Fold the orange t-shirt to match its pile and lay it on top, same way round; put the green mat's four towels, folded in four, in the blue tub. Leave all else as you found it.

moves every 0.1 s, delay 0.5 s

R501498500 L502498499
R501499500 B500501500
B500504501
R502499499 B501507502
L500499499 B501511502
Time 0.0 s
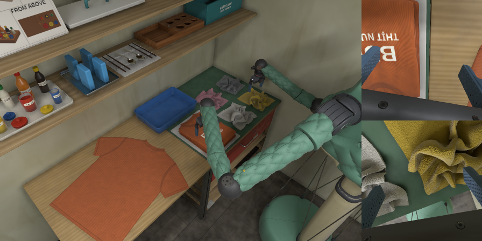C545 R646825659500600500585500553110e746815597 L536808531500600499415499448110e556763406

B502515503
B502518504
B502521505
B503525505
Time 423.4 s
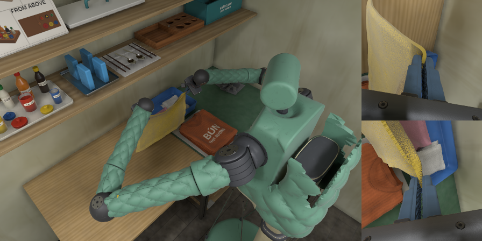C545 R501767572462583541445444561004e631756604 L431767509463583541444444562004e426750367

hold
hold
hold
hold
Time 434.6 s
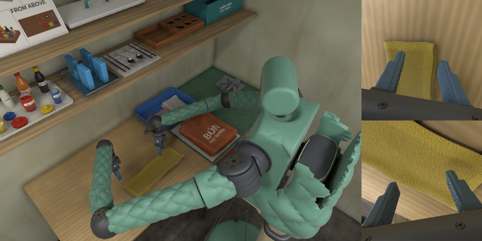C545 R468841514511595472515526595065e579783579 L407834465521595476447532579046e429751359

R495502484507516501500 L498490502506504504500
R496502489507513501500 L498489503506504505500
R498505492505509500500 L499489503505504505500
R499509494504507500500 L498490503505504504500
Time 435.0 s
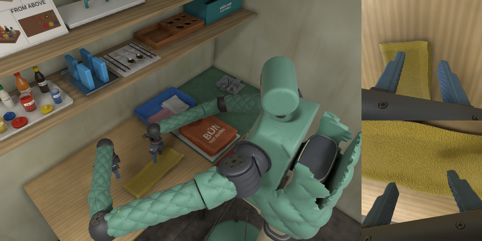C545 R462841503504599483539514591068e571786572 L406829465514597483450522584045e429749354

R500512496503506501500 L498490503506504504497
R499512497503505501500 L498490503506504504500e500497498
R500508498502503500500 L499493502503503503500e499497502
hold
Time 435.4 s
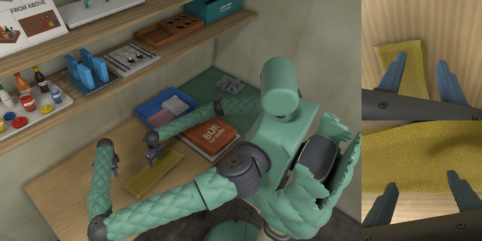C545 R459843495501600495561503579068e565789565 L404825466506600492455510589042e430746349

hold
hold
L502498500
hold
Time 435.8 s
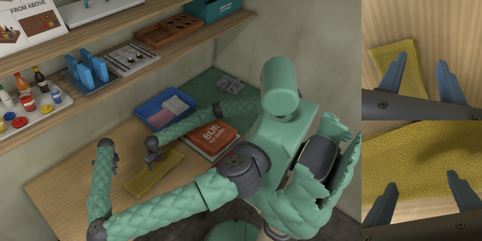C545 R458848493500600500567500574068e564791562 L403822467500600500460500592039e430744346

hold
hold
R501503501
R501509501
R501514500
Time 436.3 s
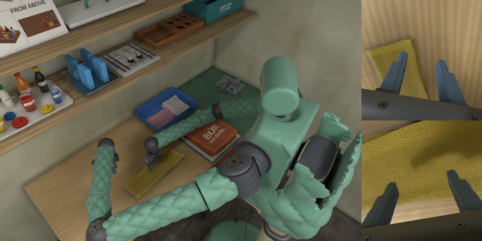C545 R458849493501600500567500574068e564791562 L403822467500600500461500592039e430744346

R500516500500499501500
R500514500
R500510501
R501505501
hold
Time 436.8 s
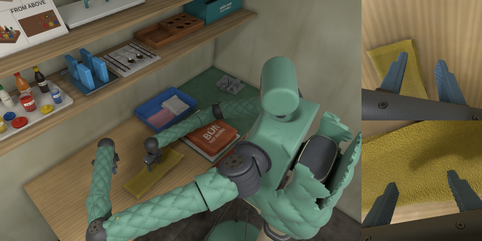C545 R458851493501600500567499574068e564792562 L403822467500600500460500592039e430744346

hold
hold
R501500500
R501501500
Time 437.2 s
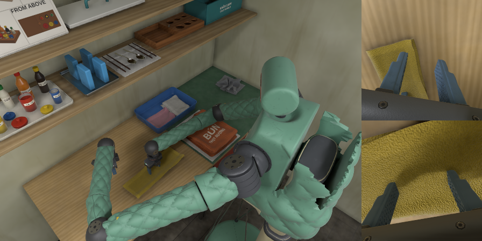C545 R457857493500600500567500575068e565794560 L403822467500600500461500592039e430744346

R501502500
R501503500
R502503500
R502503500
R502503500
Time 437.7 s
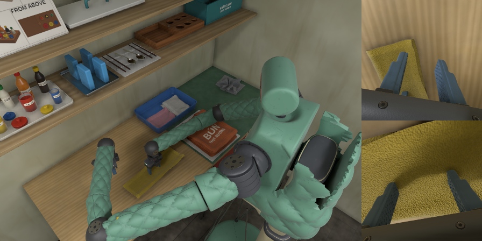C545 R457858493500600500567500575068e565795560 L403822467500600500461500592039e430744346

R501503500
R501503500500500500494
R502502500
hold
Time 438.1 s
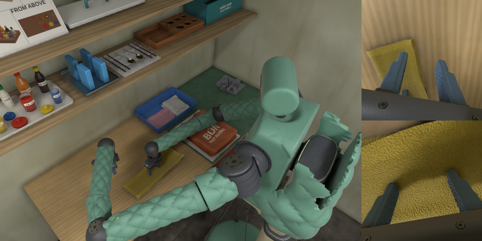C545 R457860493500600500567500575068e565795559 L402822467500600500460500592039e430744346

R501503500
R502503500500500500493
hold
hold
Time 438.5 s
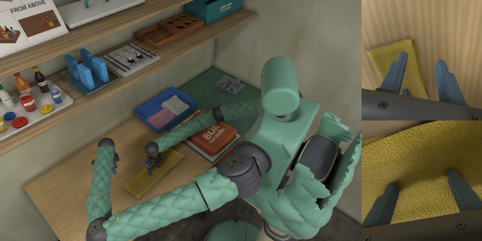C545 R457860493500600500567500575067e565795559 L403822467500600500461500592039e430744346

R502502500
R502502500500500500492
R502503500
hold
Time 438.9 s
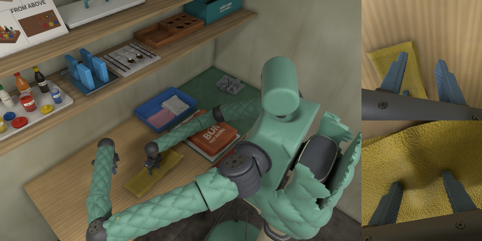C545 R457860493500600500566500575056e565795559 L403822467500600500460500592039e430744346

hold
R502502500500500500493
hold
R502503500
hold
R502503500500500500492
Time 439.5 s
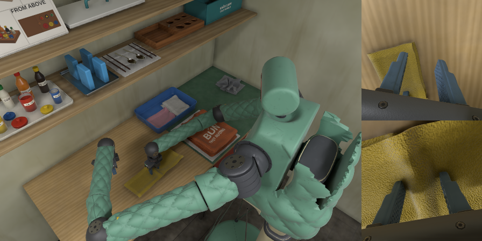C545 R457860493500600500566500575049e565795559 L403822467500600500461500592039e430744346

hold
hold
R502502501
R502502501499500500493
R502503500
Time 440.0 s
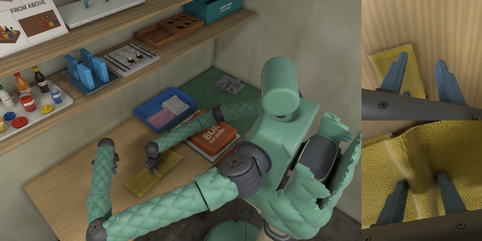C545 R457860493499600500566500575035e565795559 L403822467500600500461500592039e430744346

hold
hold
R501503500500500500492
hold
R502502500
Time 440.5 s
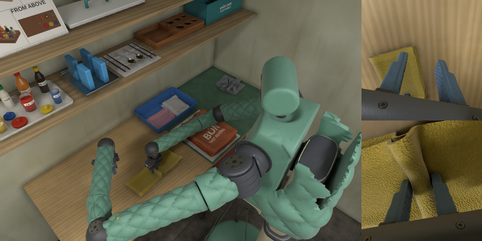C545 R457860493499600500566500575028e566795559 L402822467500600500460500592039e430744346

hold
R501503500500500500492
hold
hold
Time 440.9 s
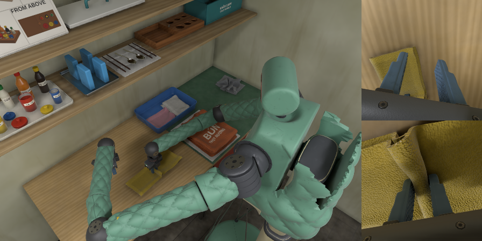C545 R457860493500600500566501575021e566796559 L403822467500600500461500592039e430744346

hold
R502502501500500500492
hold
R502503500
hold
R502503500500501500493
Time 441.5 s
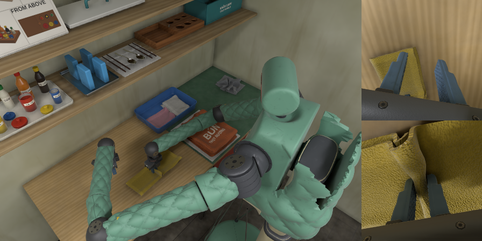C545 R457860493500600500566500575017e565795559 L403822467500600500461500592039e430744346

hold
R502502501500500500494
R502503501500500500494
R502503500500500500495
R502503501500501500495
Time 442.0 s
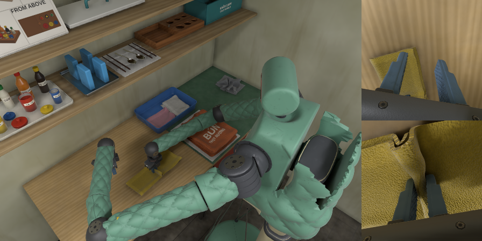C545 R457860493500600500566500575012e565796559 L403822467500600500460500592039e430744346

R502503501500501500495
hold
hold
hold
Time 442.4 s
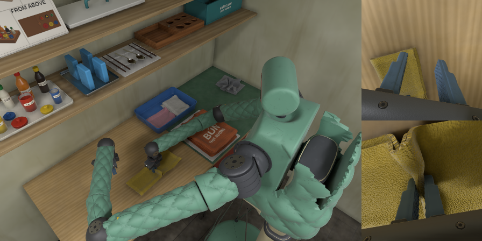C545 R457860493499600500566501575009e566796559 L403822467500600500460500592039e430744346

hold
R501500500
R502500500
R502499500
R502496500
R502493500
R501490500
R501487500
R501485500
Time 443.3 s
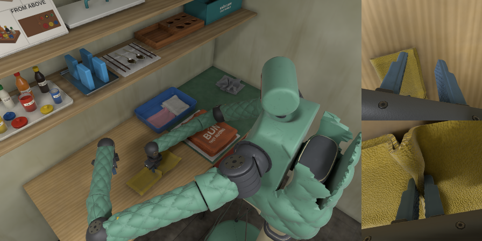C545 R457860493500600500566501575009e566796559 L403822467500600500461500592039e430744346

R502484501
R501482501
R501480500
R501478500
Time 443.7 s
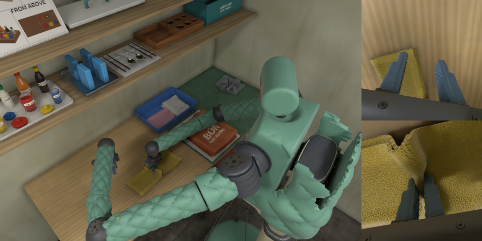C545 R457858493500600500567501575009e566795559 L403822467500600500461500592039e430744346

R501476500e491490503
R501474500
R502472500
R502471500
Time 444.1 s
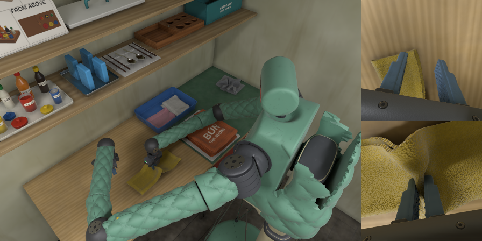C545 R457852493500600500567501575009e565794561 L403822467500600500461500592039e430744346

R501469500501499500500
R501466500
R501464501501498501500
R502463503502497501500e489483506
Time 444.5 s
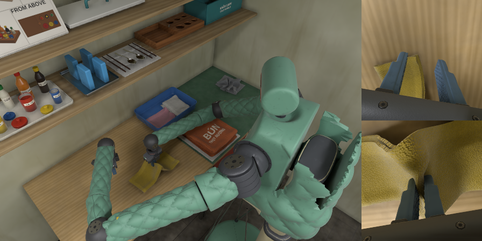C545 R457842493500600500567501575009e563790563 L402822467500600500460500592039e430744346

R502463504502497501500e489482507
R502464505502497501500e489483506
R502467505502497501500e491484506
R502470506502497502500e490475511
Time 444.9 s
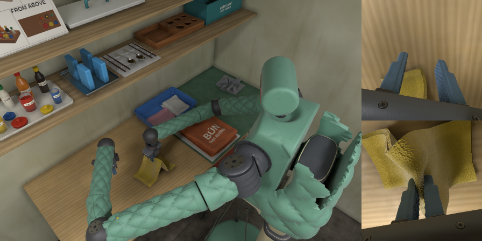C545 R457827493499600501566500575009e560785566 L403822467500600500461500592039e430744346

R502475509503495502500e491468517
R502478514504493502500e495470517
R504481518504493502500e501479514
R504482522504492503500
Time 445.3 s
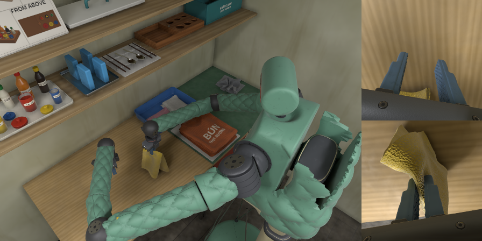C545 R457814495497600503562499578009e558779569 L403822467500600500461500592039e430744346

R505485527504492503500
R505484531504492503500
R505487533505492503500
R505488535505492503500
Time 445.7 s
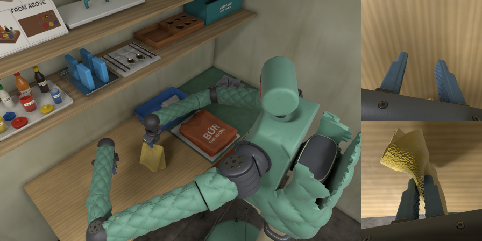C545 R458802500494599508556497583009e557765577 L402822467500600500461500592039e430744346

R505490535505492503500
R504491537505491502500e517484517
R504494537506490502500e517485516
R505494537507489502500e517485515
